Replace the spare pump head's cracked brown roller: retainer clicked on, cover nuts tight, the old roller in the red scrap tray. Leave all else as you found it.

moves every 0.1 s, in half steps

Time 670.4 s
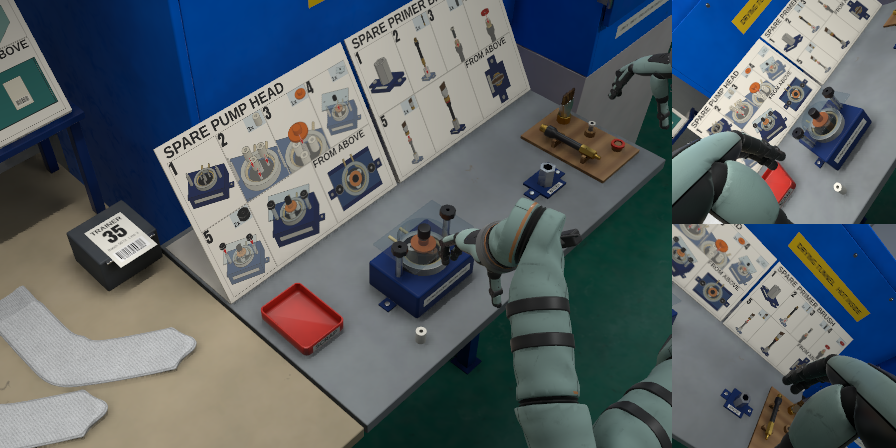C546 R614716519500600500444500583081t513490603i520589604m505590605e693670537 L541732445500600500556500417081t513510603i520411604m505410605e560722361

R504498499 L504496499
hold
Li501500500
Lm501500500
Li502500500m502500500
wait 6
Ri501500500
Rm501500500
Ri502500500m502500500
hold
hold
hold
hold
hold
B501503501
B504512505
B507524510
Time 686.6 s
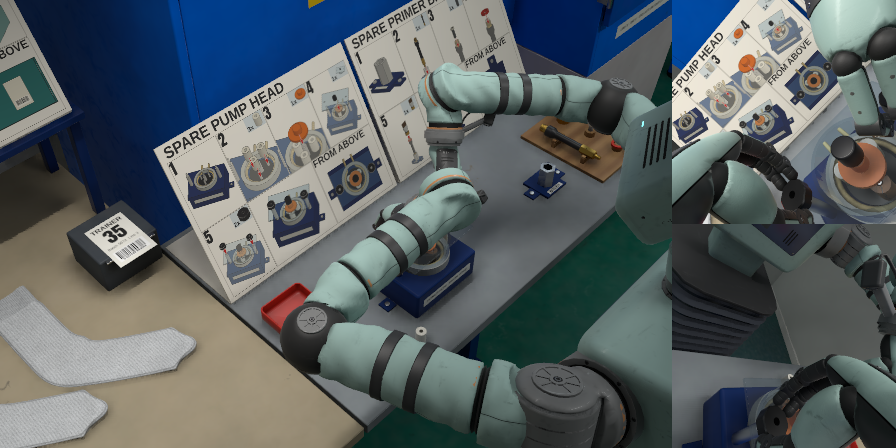C546 R540760509500600501487501401030t512519604i518562605m503561605e610728535 L519760488500600500569500428030t513481604i521440605m506439605e488724415

R501496497500588500500i501503500m502503500 L501496497500586500500t500503500i499496500
R502496499500604500500t500498501i501499501m502500501 L501498497500604500500i499499500
R502496499501608502500t500501501 L501498497503608501500i500501500e497572454
R502498499501608502500i501499500 L499498498503608501500
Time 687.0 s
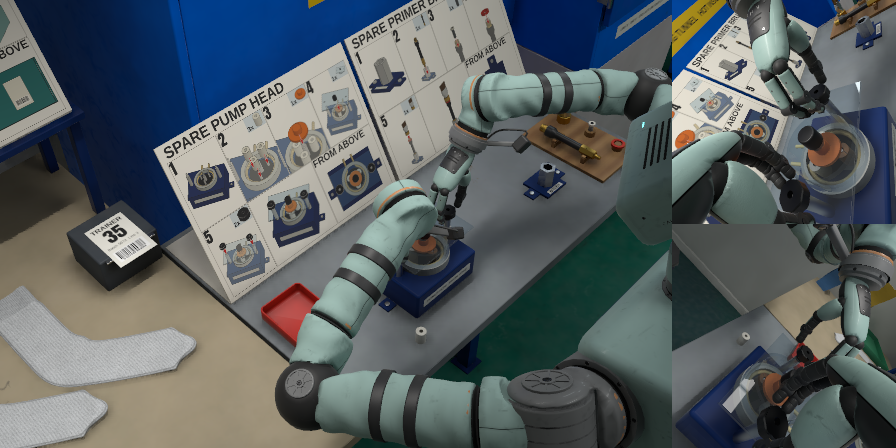C546 R541760509502600501420502440034t513515605i519562606m505562605e626727540 L519760487499600499497499400033t513483604i520438605m506438605e485739404

R502498499499608503500 L497498499500608500500
R501496497499608503500 L500498500499608498500e513526523
R501496497501606502500e490464497 L500496500502606499500
R502496499501606502500 L500498500502606499500
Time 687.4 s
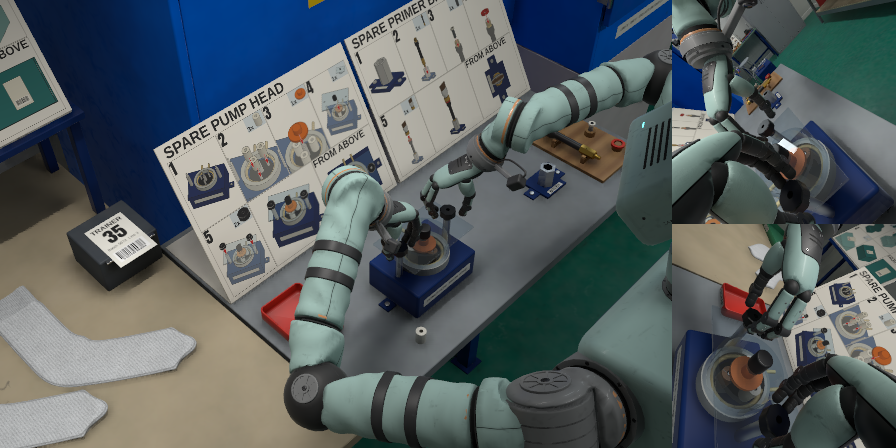C546 R541760509502600500402502517033t513516605i520562605m505562605e630718540 L519760487500600500425500434033t513483604i520438605m506438605e488745407

R499496498501606502500t500504500i500497500m500497500 L502498499500606500500t499498500i500502500m500503500
R499496498503600501500t500506500i500495500m500495500 L504496499501598502500t499496500i500505500m500505500
R501494497503584501500t500506500i500495500m500495500 L502496499501584502500m500505500
R501494497503548501500t500506500i500495500m500494500 L501496497499548503500t500496500i500505500m500505500
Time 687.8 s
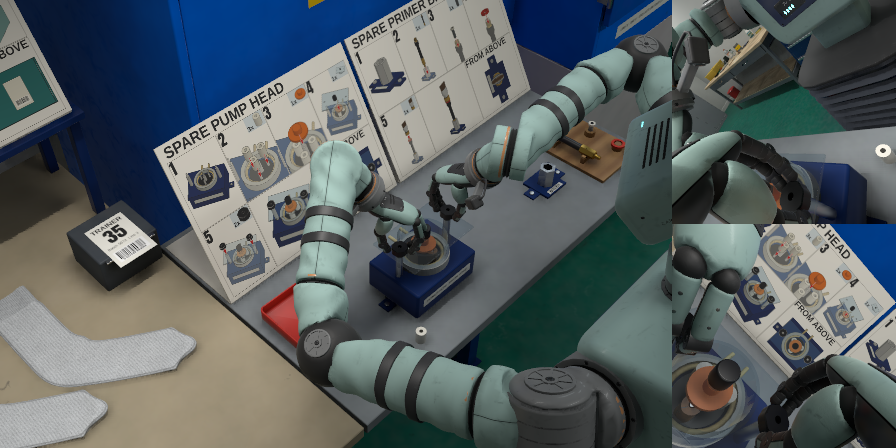C546 R540760509500600499434500575024t513521605i520558605m505558606e617707536 L519760488501600501400501497025t512480604i520442605m506442605e492739420

Rt500505500i500495500m500499500 Lt500497500i500505500m499500500
Rt501510497i499496499m500495498 Lt500497500i500505500
R503496497502492499500t503529488i498487495m499485493 L501498497498492501500t501492498i499504499m500506498
R501498497501462497500t505537480i497481492m499480490 L501498497500462500500t503473490i498512495m500515494e492520479
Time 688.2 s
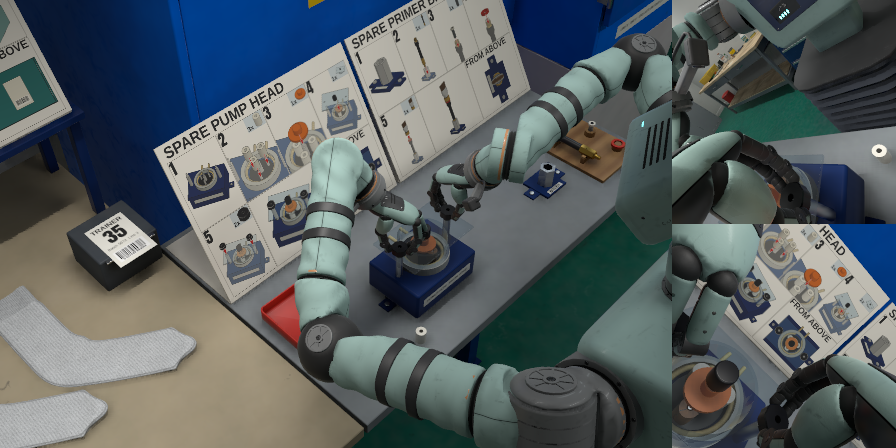C546 R541760509500600500434500576020t513524605i520556605m505557606e616706535 L519760488500600500400500497022t512478604i520445606m505443605e492738421

R502496499499428498500t504534482i497482493m499482491 L501498497501428502500t505464482i497518492m499519491
R502496499498406501500t505538479i497480492m500479490 L501498497500406500500t505463481i497518493m499519491
R502496499500396500500t506541476i497477491m501477489 L499496498502396499500t506460477i497520491m499521489e481526439
R502496499500394500500t505540476i497478491m502478489 L499496498502394499500t507458473i497522490m499523488
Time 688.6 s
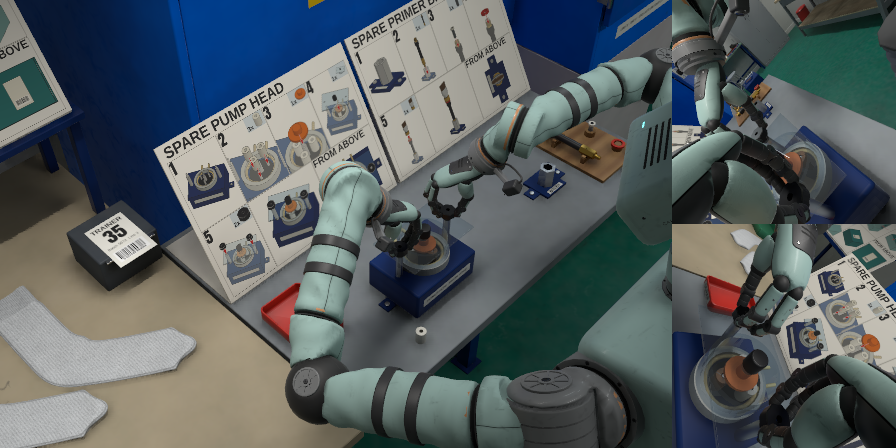C546 R541760508502600501400502509016t515526604i521554605m501555605e628717540 L519760487499600500431499428017t514475604i520447605m502445605e488744409

R500496500498392501500t503537479i497481492m503479489 L499498498502392499500t506458473
R498496501498392501500t502532484i498483494m504482492 L498498501502392499500t503462477i496521491m503521489e487480473
R498496501498392501500t499529486i501483494m505484492 L497496499502392499500t501465479i498521491m503519490
R499496498498392501500t497527488i498485495m504485493 L497496497500392500500t499467482i500520492m502517492e496458517
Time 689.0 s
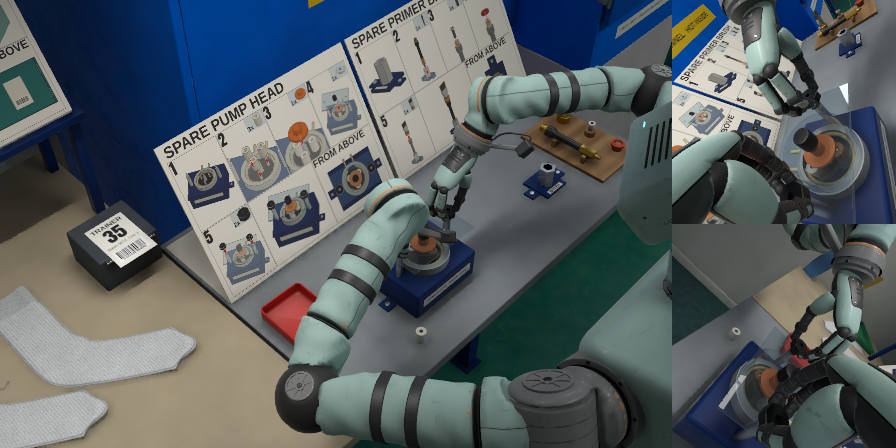C546 R541760509501600501420501441017t516526604i521555605m504556605e628725540 L519760488500600500496500400016t518474603i517445605m504445605e485739402

R499496496498392501500t498520492i497490497m501488495 L499496496502392499500t498474488i500515494m500513494
R500496496500392500500t500508498i499497499m499495499 L501496497502392499500t500490497i494504498m497507497
R499496496500400500500t501501500i500501500m498499500 L499496496500400500500t502500500i495499500m499501500
R498496494500440500500t501500500i500502500m498500500 L499496496501442502500t502501500i496498500m499500500
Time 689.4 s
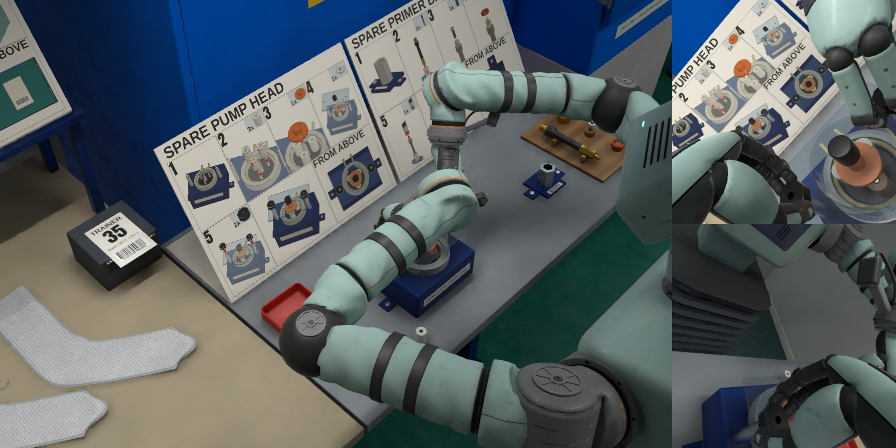C546 R541760509499600499492499400021t516523605i521556605m503557606e612728536 L519760488500600500573500431020t518477604i517444605m503444605e487724414

R500496494502490499500t500500499i500502500m498501500 L499496496501490502500t500501500i497498500m499499500
R500496496501544497500t499499499i500503500m499502499 L500496496500544500500t500501499i499498500m499498499
R500498496501588497500t499495499i500506500m500506499 L502496495500588500500t499505500i499495500m499494500
R500498496502604499500t498493500m502505500 L500496496500606500500t496507500i501493500m501494500e488584440
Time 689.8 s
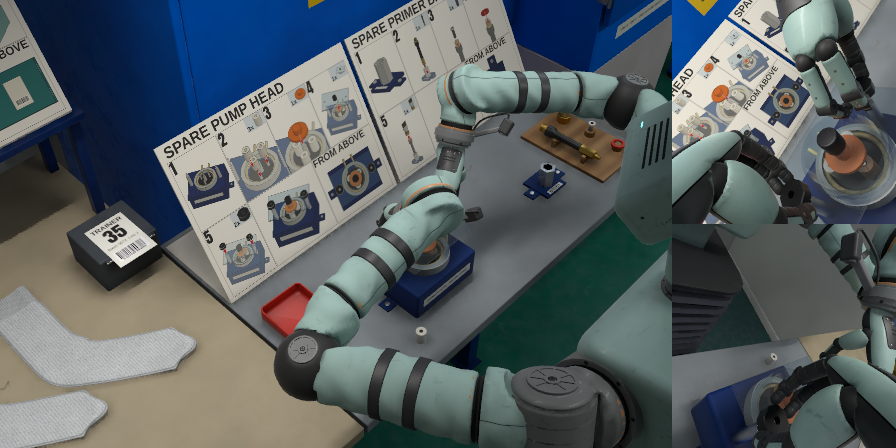C546 R540760509501600501452501412029t515519604i521561605m502560605e618728538 L519760488500600499538499408028t518480604i515439605m502440605e486730409

R501496497501608502500t497494500i499503500 L499496498500610500500t495506501i503494500m502496501
R502496499501608502500t498497500m502501500 L499498498502608499500t496502501i503498501
R504496499499608503500t499500500 L500498500502608499500i503502500m502500500e509544495
R502496499499608503500m501500500 L500498500502608499500i502503500m501500500
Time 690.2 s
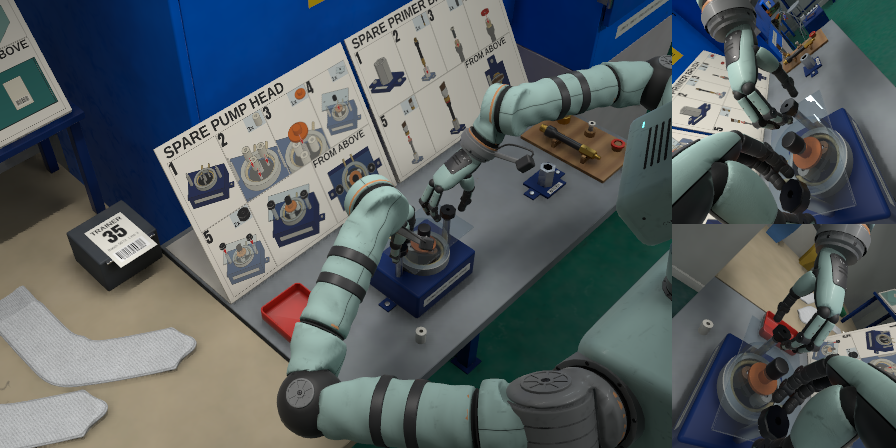C546 R541760509501600500403501477034t513515604i520562605m505562605e631721541 L519760487499600499457499410034t513484605i519436605m505438605e486742403

R502496499501608502500 L500498500502608499500
R501496497501608502500 L500498500500608500500
R501496497501606502500t499502500i500498500m500497500 L502496499500604500500t499497500i500502500m500503500
R500496500503598501500t499508500i500492500m500495500 L502496499500598500500t499495500i500508500m500505500
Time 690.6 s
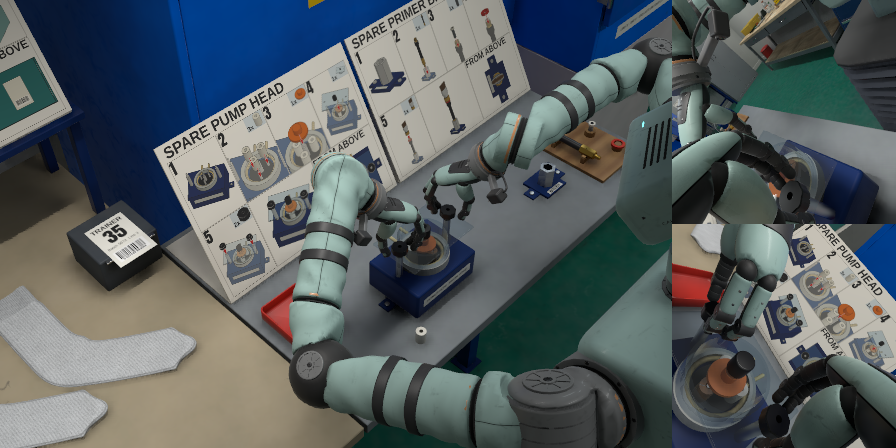C546 R541760509500600499416501555032t513517604i520561605m505561605e624711539 L519760488500600500405500469031t513482605i520439605m505439605e489741413

R500494500504584500500t500510500i500491500m500495500 L501496497500584500500t500495500i500505500
R501494497504550499500t500504500i500496500m500495500 L501496497501548502500t500495500i500505500m500505500
R501496497502518499500t500498500i500501500m500495500 Lt500495500i500505500m500505500
Rt502518494i499491497m500491496 L504496499499502503500t501492498i500504499m500504499
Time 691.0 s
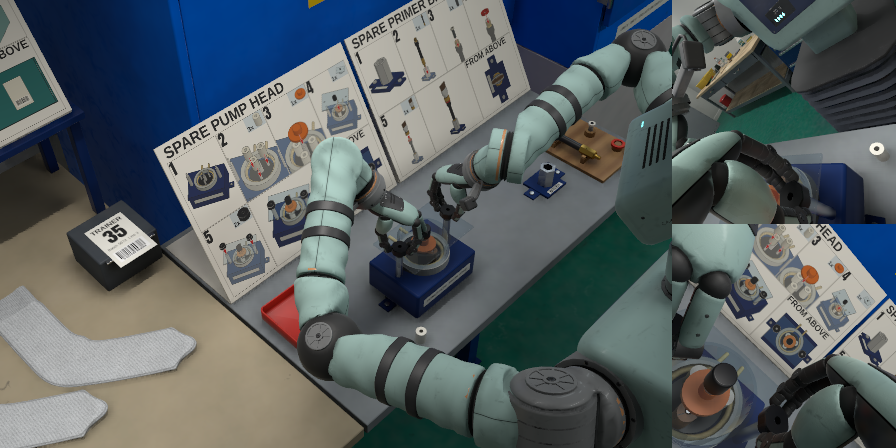C546 R540760509500600500437500578023t512521604i520556605m505557606e615704534 L519760488500600501400500500022t513478605i520444606m505443606e492737421

R504496499t504533485i498483494m499484492 Lt503472489i498514495m500513494
Rt504531486 Lt505459477i497520491m499520489
Rt504534483i497482493m499483491 Lt503466483i497516494m499516492
Rt504533484 Lt502468485i497517494m501516493
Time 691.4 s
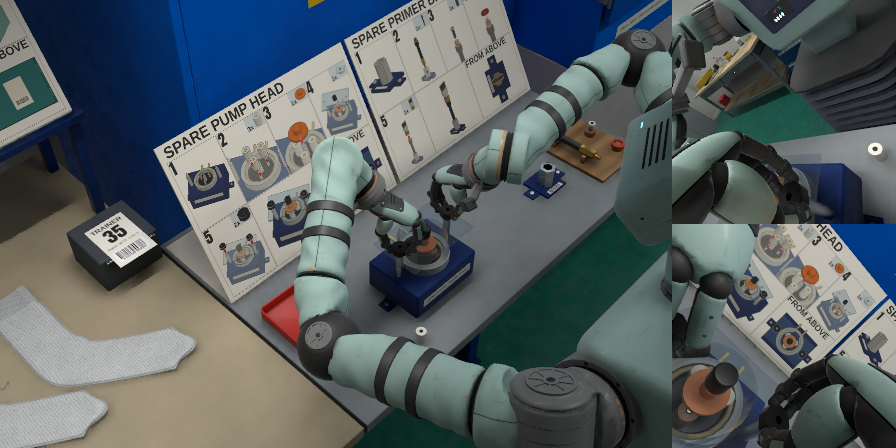C546 R540760508500600500437500578018t513525604i521554605m503556605e615703534 L519760487500600500400500500017t514475604i519446605m503445605e492737421

Ri497483494m501483492 Lt503465482i497519493m502518492
R504494500 Lt502470486i499516494m501516493
Rt504535482i496482493m501482491 Lt501471487m501515493
Rt502529487i496485494m499485493
